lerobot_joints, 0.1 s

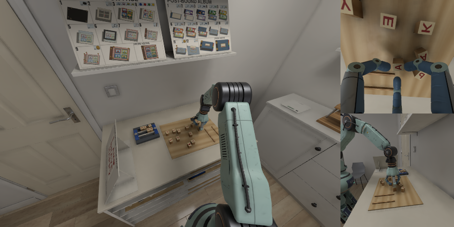R joints 28 48 80 4 48 -3, 523 -275 53, 1 1 -100, 89 -45 0, 33, tips 0 -24 132, 21 13 133, -21 12 133. Torso joints 311. Base. Camera 47 177 722, 70 -29 -65, -39 -92 0
{"j1.pos": 27.6, "j2.pos": 47.7, "j3.pos": 80.1, "j4.pos": 4.0, "j5.pos": 47.5, "j6.pos": -3.4, "grip.pos": 23, "thumb_x.pos": 0.0, "thumb_y.pos": -24.0, "thumb_z.pos": 132.3, "index_x.pos": 21.0, "index_y.pos": 12.5, "index_z.pos": 132.7, "middle_x.pos": -21.4, "middle_y.pos": 12.2, "middle_z.pos": 132.7, "t1.pos": 311.3, "forward.pos": 0.0, "left.pos": 0.0, "turn_left.pos": 0.0}

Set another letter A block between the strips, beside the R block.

{"j1.pos": 27.6, "j2.pos": 48.4, "j3.pos": 79.8, "j4.pos": 4.0, "j5.pos": 47.3, "j6.pos": -3.5, "grip.pos": 23, "thumb_x.pos": 0.0, "thumb_y.pos": -24.2, "thumb_z.pos": 132.3, "index_x.pos": 20.6, "index_y.pos": 12.0, "index_z.pos": 132.6, "middle_x.pos": -21.5, "middle_y.pos": 12.2, "middle_z.pos": 132.6, "t1.pos": 311.3, "forward.pos": -0.1, "left.pos": 0.0, "turn_left.pos": 0.0}
